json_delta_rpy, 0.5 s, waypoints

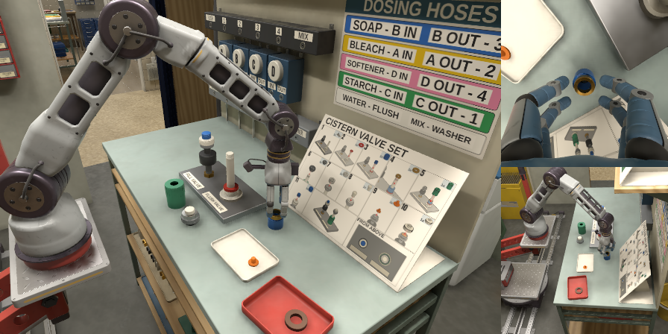R 825 -224 67, 0 0 -100, 58 82 0, 45, tips 19 -30 147, 18 31 146, -18 31 147, -18 -30 147. Camera 350 -830 621, 47 73 -49, 84 -54 0

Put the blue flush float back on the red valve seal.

{"arm": {"position": {"x": -0.1, "y": -1.0, "z": -23.5}, "rotation": {"roll": -0.1, "pitch": 0.0, "yaw": -0.1}, "grip": 0.35, "thumb": {"thumb_x": 0.0, "thumb_y": 1.0, "thumb_z": 0.0}, "index": {"index_x": 0.0, "index_y": -1.0, "index_z": 0.0}, "middle": {"middle_x": 0.0, "middle_y": -0.9, "middle_z": 0.0}, "ring": {"ring_x": 0.0, "ring_y": 0.9, "ring_z": 0.0}}}
